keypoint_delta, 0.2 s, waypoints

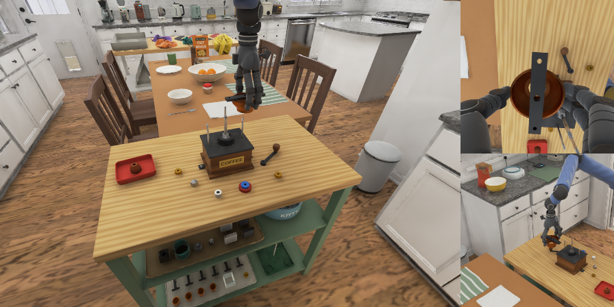R 55 317 732, 0 100 0, 33 0 -94, 92, tips 0 -59 177, 15 56 178, -15 56 178. Base. Head -3 38. Camera 526, 0 62 79, 100 0 0

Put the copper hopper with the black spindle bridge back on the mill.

R481461471505501484495500512t500515499i500487499m500487499 B500500500 E501500
